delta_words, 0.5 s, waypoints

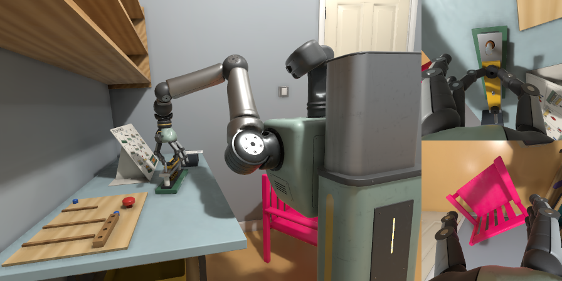R 627 204 1188, 0 100 0, -96 0 -27, 126, tips 0 -75 145, 23 74 147, 0 74 147, -23 74 147. L -197 219 888, 0 100 0, -97 0 22, 18, tips 0 19 144, 23 -77 145, 0 -17 146, -23 -78 145. Base. Camera 338, -1 15 99, 100 6 0

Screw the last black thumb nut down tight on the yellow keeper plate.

R right 0 tipaway 0 L up 1 cw 8 close 15t500485494i500500500m500521491r500500500
